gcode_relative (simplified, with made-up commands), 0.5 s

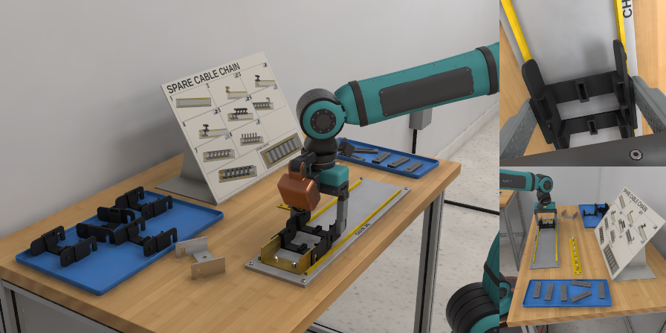R 298 288 901, 0 0 -100, -97 -25 0, 93. Camera -521 1189 1504, 70 -61 -37, -67 -75 -2

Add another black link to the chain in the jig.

G91 G1 X0.0 Y-0.1 Z-9.3 A0.0 B0.0 C0.0 S83.3
